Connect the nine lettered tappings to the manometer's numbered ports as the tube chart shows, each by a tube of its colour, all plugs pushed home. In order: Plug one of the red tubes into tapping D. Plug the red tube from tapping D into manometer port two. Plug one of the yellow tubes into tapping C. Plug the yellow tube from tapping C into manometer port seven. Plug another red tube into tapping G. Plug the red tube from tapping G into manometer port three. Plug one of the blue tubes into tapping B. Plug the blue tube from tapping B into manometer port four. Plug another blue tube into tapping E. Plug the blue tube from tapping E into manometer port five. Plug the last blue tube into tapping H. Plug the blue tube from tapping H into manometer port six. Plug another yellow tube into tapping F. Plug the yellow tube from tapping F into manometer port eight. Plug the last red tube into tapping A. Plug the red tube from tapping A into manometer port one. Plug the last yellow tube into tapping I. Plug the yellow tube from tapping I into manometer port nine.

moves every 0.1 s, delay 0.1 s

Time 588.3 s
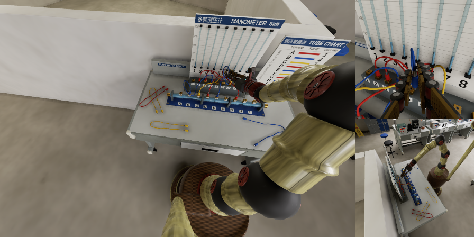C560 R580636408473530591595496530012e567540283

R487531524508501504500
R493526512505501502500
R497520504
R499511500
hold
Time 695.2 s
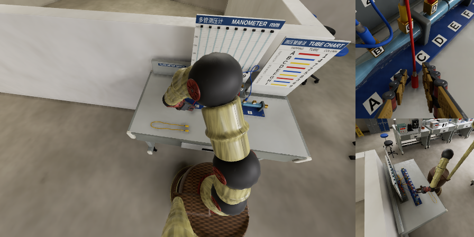C560 R524682377552576538561499421030e518545294

hold
hold
hold
hold
hold
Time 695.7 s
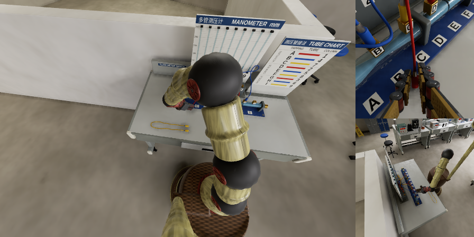C560 R524682377552576538561499421013e518545294

hold
hold
hold
hold
hold
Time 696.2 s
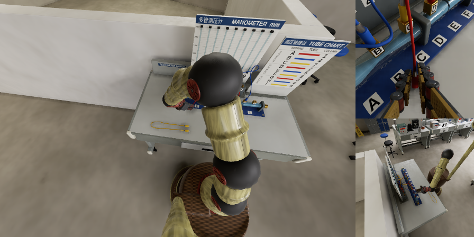C560 R524682377552576538561499421012e518545294

R498492496
R494485494
R491472493501500499500
R491461495501501498500
R493450502502502495500
R497444510503504492500
